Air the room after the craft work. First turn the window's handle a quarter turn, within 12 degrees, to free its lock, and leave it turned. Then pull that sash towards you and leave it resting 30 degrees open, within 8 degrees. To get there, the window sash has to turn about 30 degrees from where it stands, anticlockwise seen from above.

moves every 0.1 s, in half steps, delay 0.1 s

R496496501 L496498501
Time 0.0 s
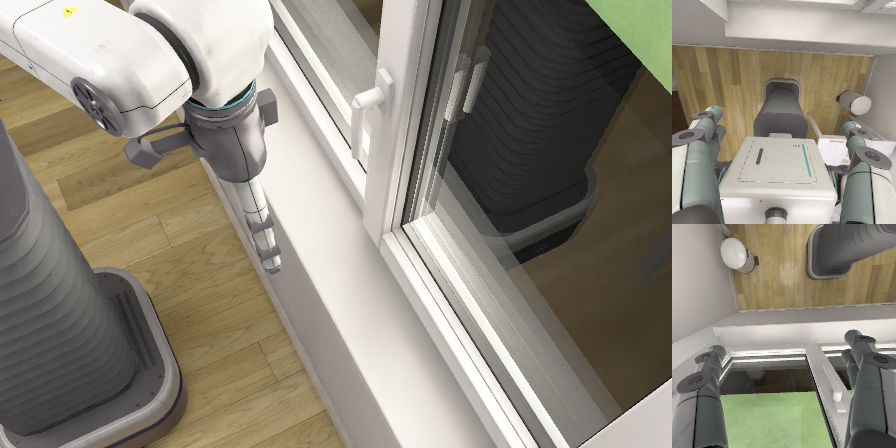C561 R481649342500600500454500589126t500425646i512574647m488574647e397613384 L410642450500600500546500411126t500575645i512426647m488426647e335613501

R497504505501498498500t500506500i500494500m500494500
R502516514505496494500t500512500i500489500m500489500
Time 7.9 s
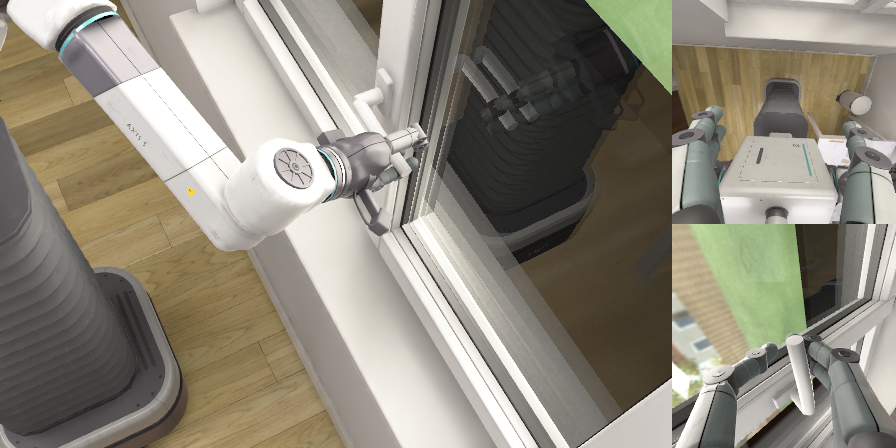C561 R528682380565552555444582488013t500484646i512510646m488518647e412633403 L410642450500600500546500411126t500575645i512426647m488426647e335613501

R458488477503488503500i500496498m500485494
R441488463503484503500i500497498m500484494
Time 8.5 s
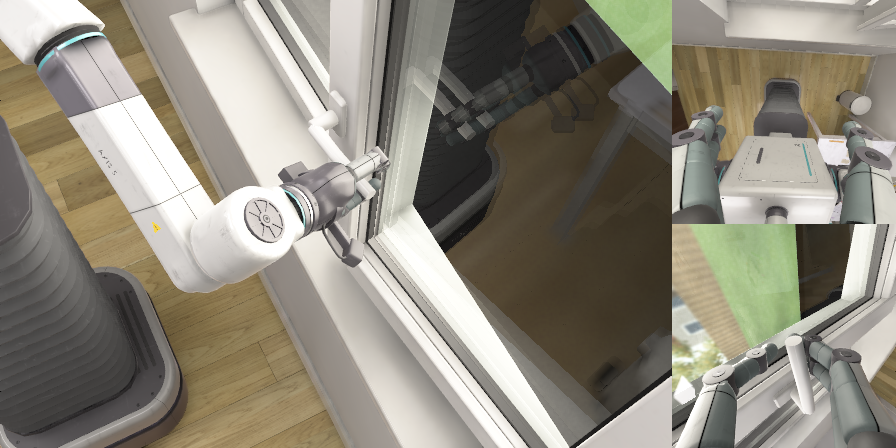C561 R514683370555551566446582481012t500484646i512511645m488517647e413628396 L410642450500600500546500411126t500575645i512426647m488426647e335613501

R436492438501476504500i500499500
R445492441501478502500i500499500m500481492e514480435
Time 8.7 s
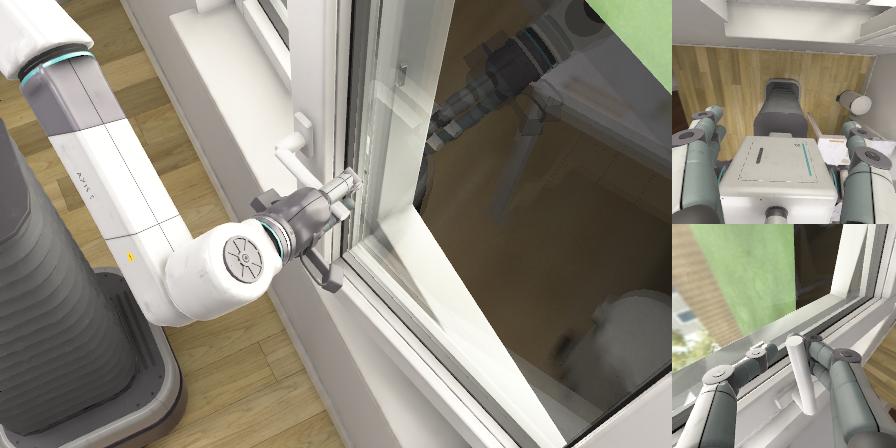C561 R506682363549551570447582477013t500484646i512511646m488518647e414625390 L410642450500600500546500411126t500575645i512426647m488426647e335613501

R450492446499480502500i500501500m500480492e501470427
R456490451499482502500m500480492e500476431
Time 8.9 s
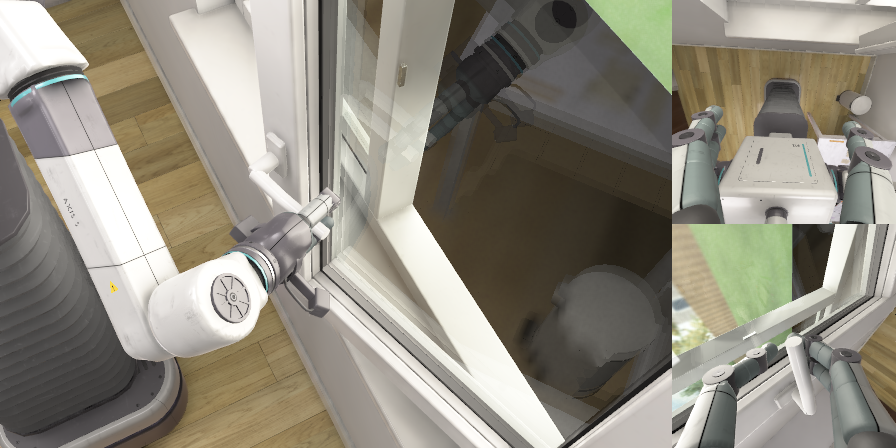C561 R500683356543551574449582473013t500484646i512511646m488517647e415623384 L410642450500600500546500411126t500575645i512426647m488426647e335613501

R463490453499484502500m500480492e500482437
R466490456499486502500i500501501m500479492e496482437
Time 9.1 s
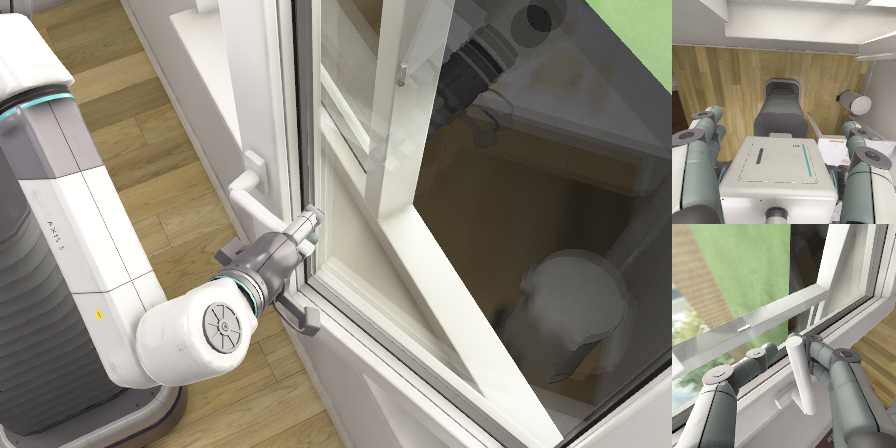C561 R496683351538551577451582470013t500484646i512512646m488517647e415620377 L410642450500600500546500411126t500575645i512426647m488426647e335613501

R470490463499488502500i500502501m500479491e497486447
R476490468501490502500m500478491
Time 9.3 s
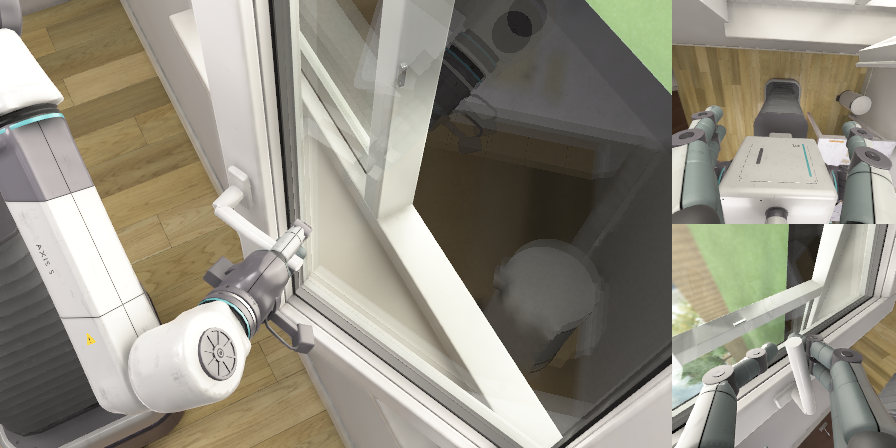C561 R493683347534552578452582467013t500484646i512512646m488517647e414618370 L410642450500600500546500411126t500575645i512426647m488426647e335613501

R482490474501492502500
R486490481499494502500m500477490
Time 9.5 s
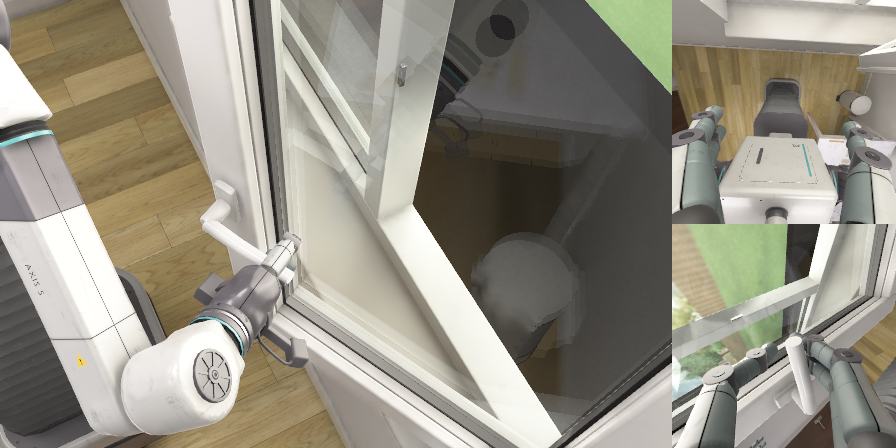C561 R490683343531551580454582466013t500484646i512513647m488517647e414617366 L410642450500600500546500411126t500575645i512426647m488426647e335613501

R488490487499496502500
R491490492498496501500m500477490
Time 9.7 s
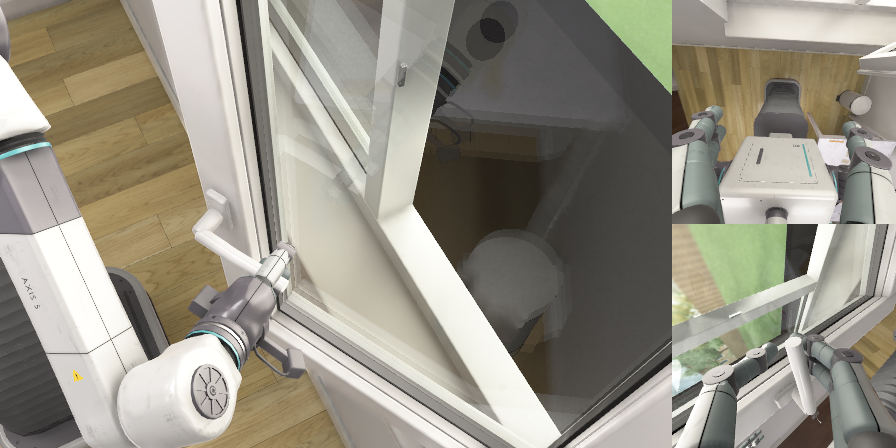C561 R489683340529551581454582465013t500484646i512514647m488517647e414617364 L410642450500600500546500411126t500575645i512426647m488426647e335613501

hold
Rm500476489
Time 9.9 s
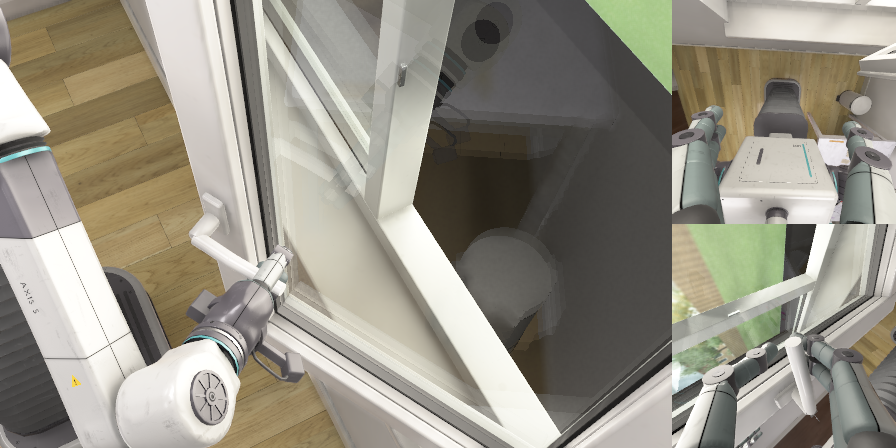C561 R488683340528551581455582464013t500484646i512514647m488516647e415618363 L410642450500600500546500411126t500575645i512426647m488426647e335613501

hold
hold
R495502497506500515500t500496500i500505500m500480490e504502472
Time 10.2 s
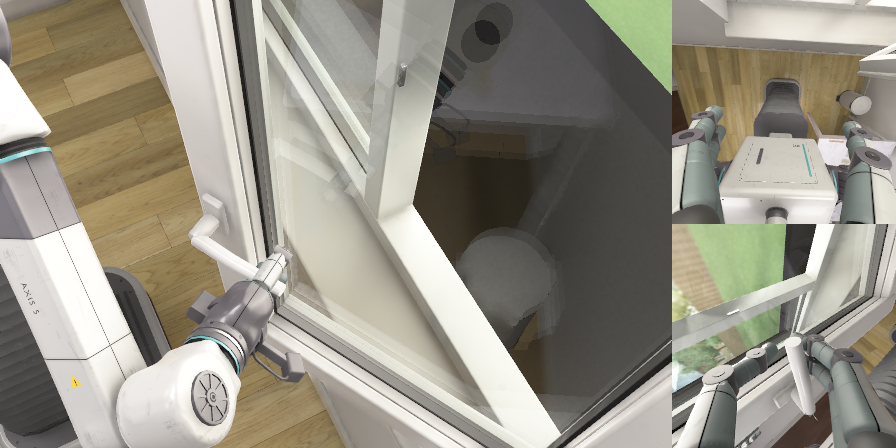C561 R488683340528552581455582464013t500484646i512514647m488516647e415618363 L410642450500600500546500411126t500575645i512426647m488426647e335613501

R497512497514500525500t500490500i500510500m500487491e508504450
R497516497516500526500t500485500i500515500m500496494e515510454
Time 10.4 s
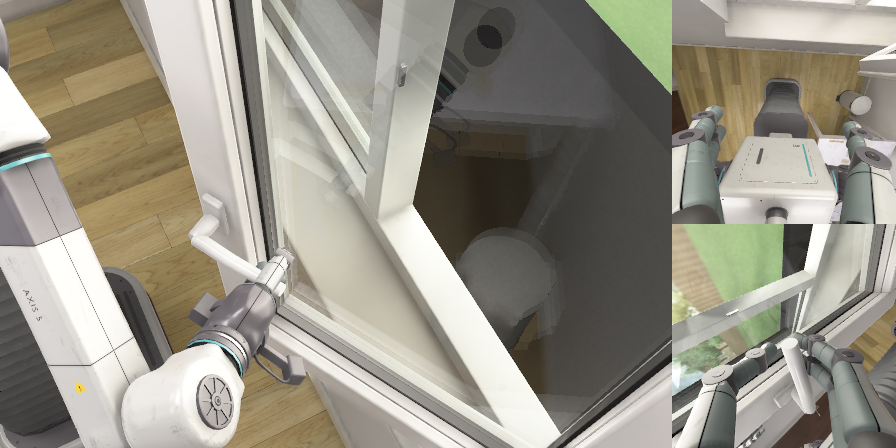C561 R488684340525550583450580466014t500483646i512516647m488512645e415617361 L410642450500600500546500411126t500575645i512426647m488426647e335613501

R495516497513500523500t500483500i500518500m500504496e521514471
R494510495506500515500t500482500i500519500m500518501
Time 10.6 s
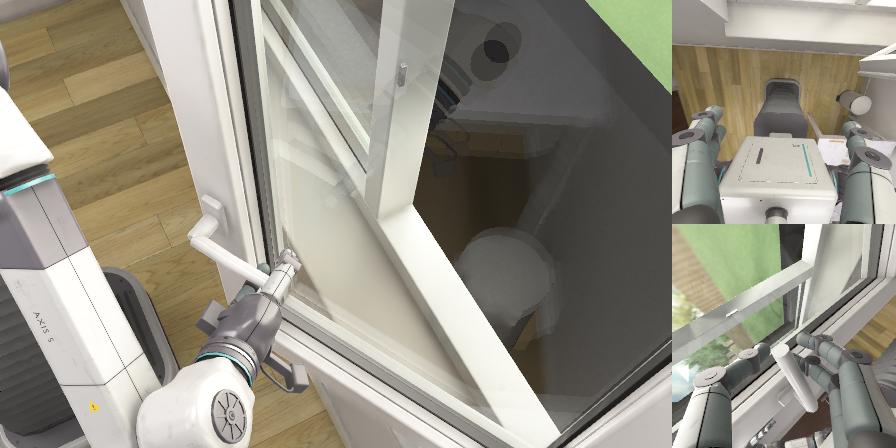C561 R488686339521547586444577471026t500474646i512524647m488509641e416618355 L410642450500600500546500411126t500575645i512426647m488426647e335613501

R493502492503500510500t500485500i500516500m500526504
R492488481501500504500m500527505e493498469
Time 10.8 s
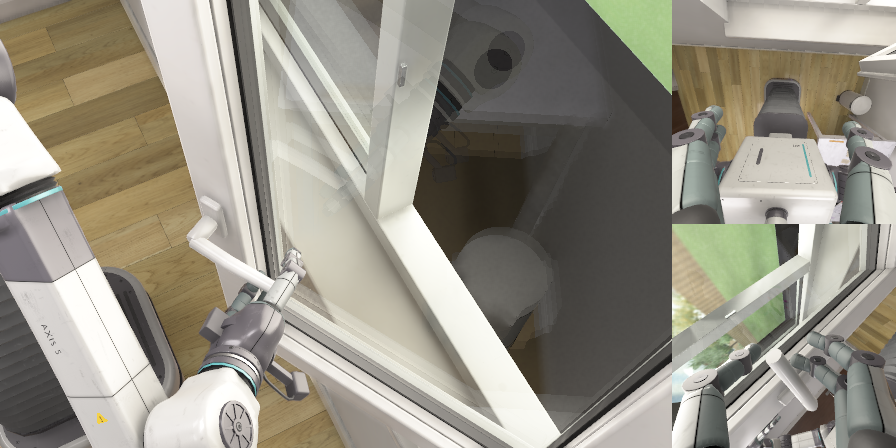C561 R488687338519546587440575473046t500463646i512535647m488518642e417619354 L410642450500600500546500411126t500575645i512426647m488426647e335613501

R488480468m500520504e481492451
R483472449e485494450
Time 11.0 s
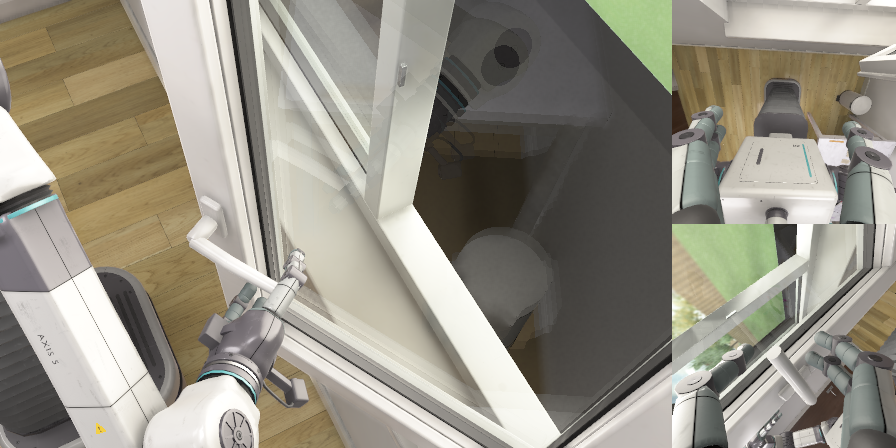C561 R487685336518546587439575473064t500457646i512542647m488535645e417619351 L410642450500600500546500411126t500575645i512426647m488426647e335613501

R478466434
R474466426
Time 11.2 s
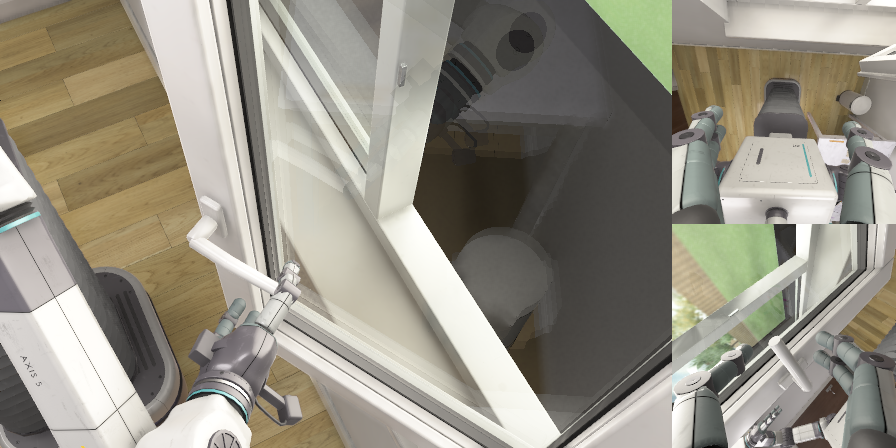C561 R486682329518546587439575473068t500456646i512543647m488542647e415618346 L410642450500600500546500411126t500575645i512426647m488426647e335613501

R469472426
R470478436
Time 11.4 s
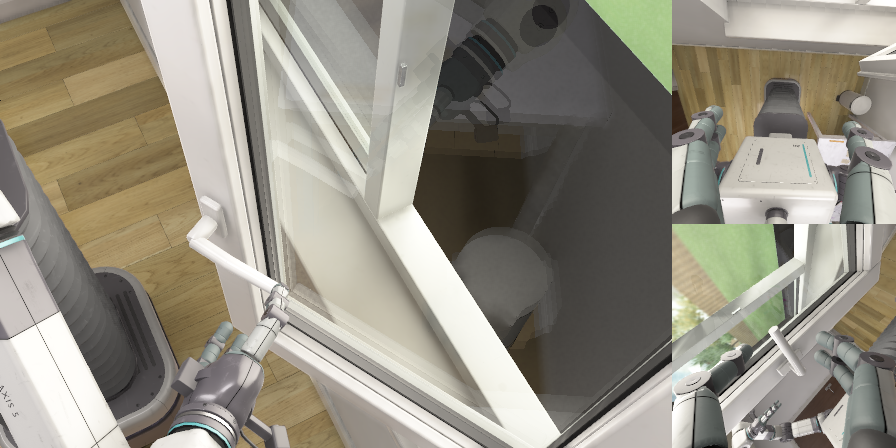C561 R483679321519546587439575473069t500456646i512543647m488542647e414618341 L410642450500600500546500411126t500575645i512426647m488426647e335613501

R474482449
R480488466
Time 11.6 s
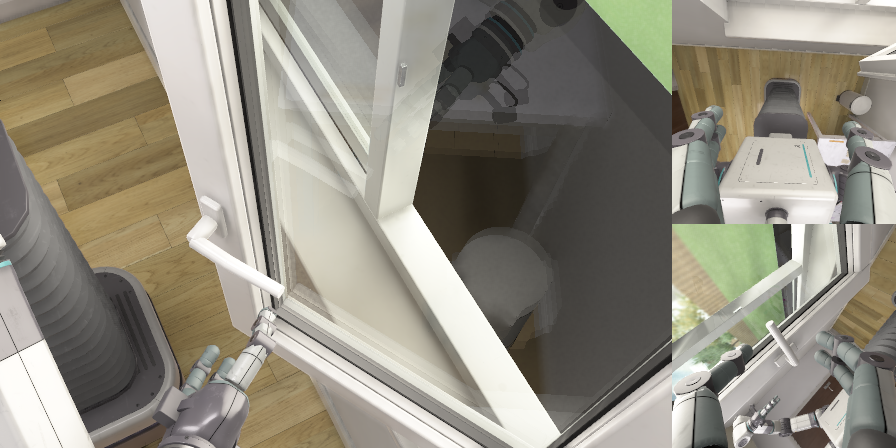C561 R480678314518546587439575473069t500456646i512543647m488542647e413619337 L410642450500600500546500411126t500575645i512426647m488426647e335613501

R486492481
hold
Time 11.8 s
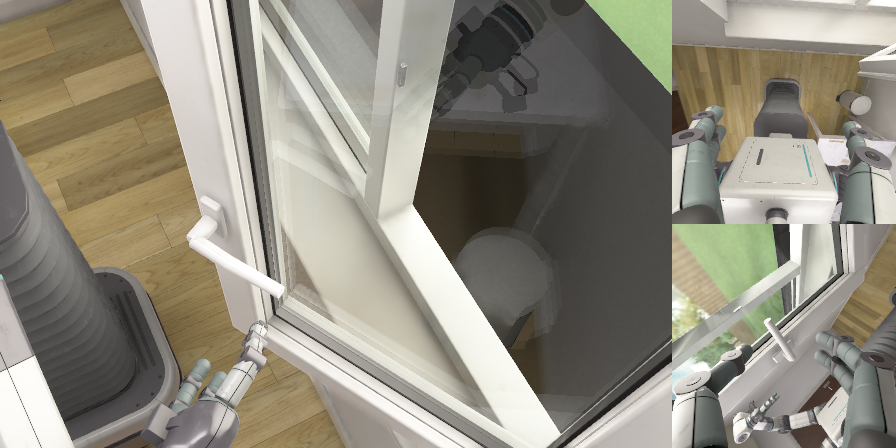C561 R479677311518546587439575473069t500456646i512543647m488542647e413619334 L410642450500600500546500411126t500575645i512426647m488426647e335613501

R494494500
hold
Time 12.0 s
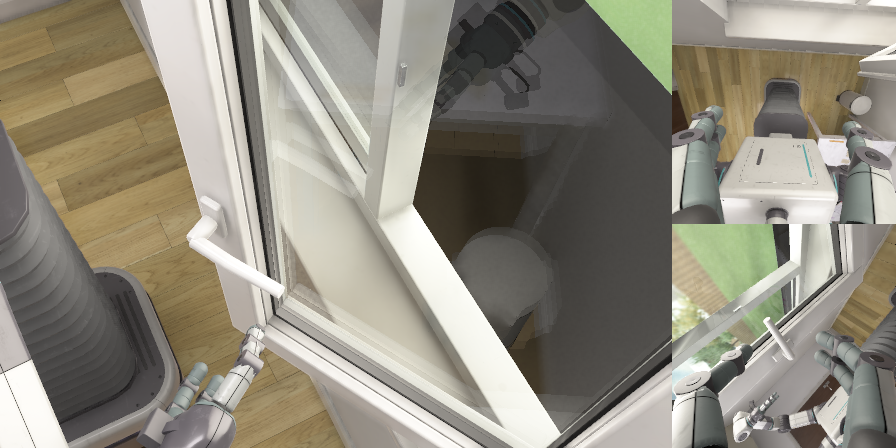C561 R478677310518546587439575473069t500456646i512543647m488542647e413619334 L410642450500600500546500411126t500575645i512426647m488426647e335613501

hold
hold
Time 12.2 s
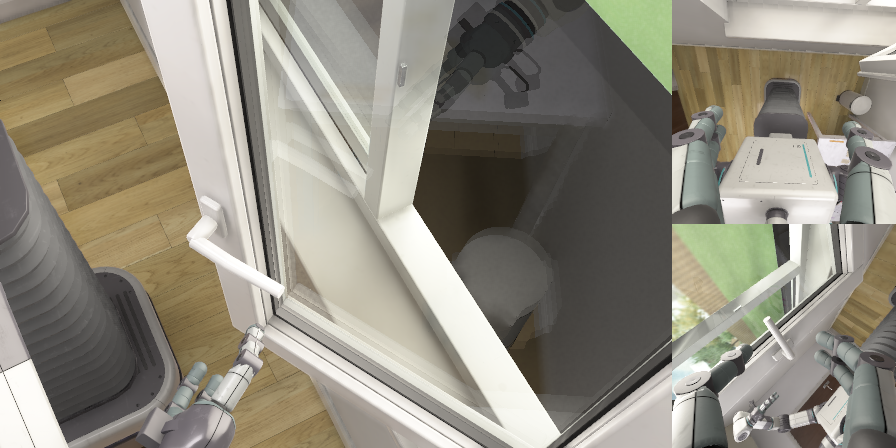C561 R478676310518546587439575473069t500456646i512543647m488542647e413619334 L410642450500600500546500411126t500575645i512426647m488426647e335613501

hold
hold
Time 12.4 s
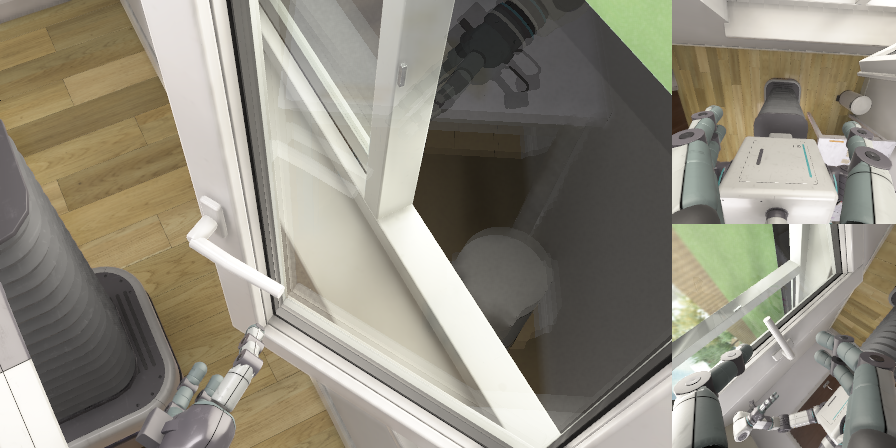C561 R478676310518546587439575473069t500456646i512543647m488542647e413619334 L410642450500600500546500411126t500575645i512426647m488426647e335613501

hold
hold
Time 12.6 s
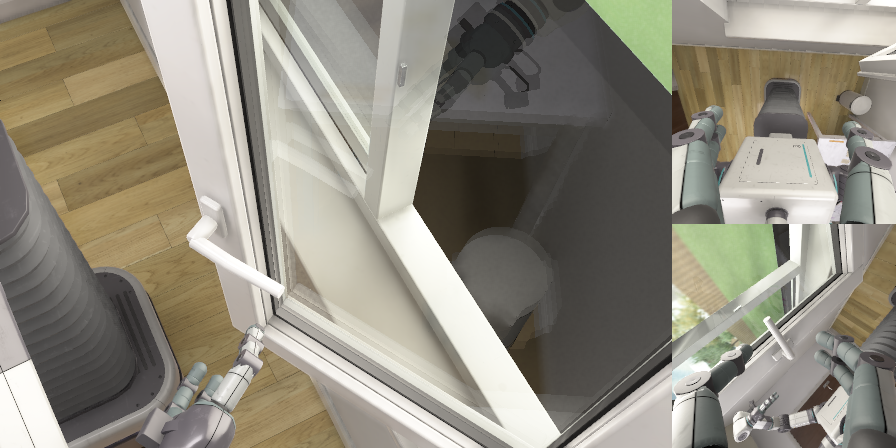C561 R478676310518546587439575473069t500456646i512543647m488542647e413619334 L410642450500600500546500411126t500575645i512426647m488426647e335613501

hold
hold
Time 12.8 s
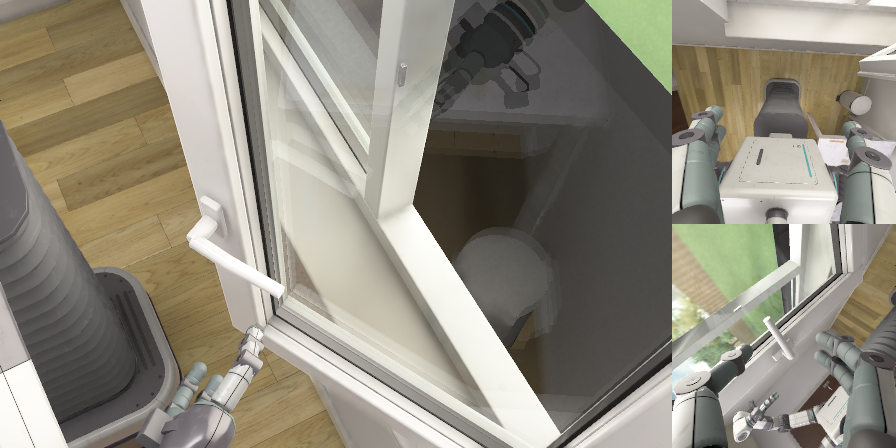C561 R478676310518546587439575473069t500456646i512543647m488542647e413619334 L410642450500600500546500411126t500575645i512426647m488426647e335613501

done
